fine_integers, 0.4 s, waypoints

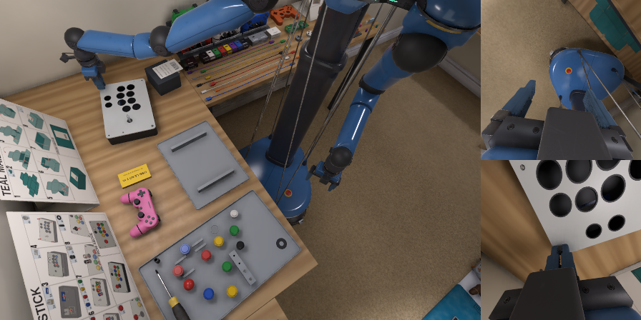R 293 -789 847, 0 0 -100, 82 57 0, 8. L 180 216 710, 0 0 -100, 0 -100 0, 94. Base. Camera 782 44 1734, -45 -15 -88, -45 89 8
29314,-78925,84680,14504,27841,65,787,17984,21599,71012,-31413,-6,12,9400,0,0,0

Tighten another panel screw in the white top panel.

29321,-78937,84746,14988,27584,66,2287,17967,21612,71011,-31417,-7,5,9400,4,12,-1
